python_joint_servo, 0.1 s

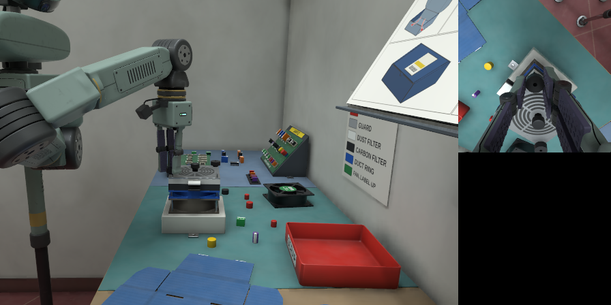R joints 81 103 -55 129 -57 107 -164, 516 -73 163, 0 0 -100, -65 76 0, 23. Torso joints 565. Base. Camera 592 -880 366, 7 98 -21, 100 -6 3
arm.servo_j([1.422, 1.791, -0.956, 2.250, -0.990, 1.875, -2.858])
arm.gripper.move(0.023)
torso.move(0.565)
base.move(0.000, 0.000, 0.000)

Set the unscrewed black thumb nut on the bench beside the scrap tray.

arm.servo_j([1.418, 1.803, -0.939, 2.233, -0.974, 1.887, -2.856])
arm.gripper.move(0.016)
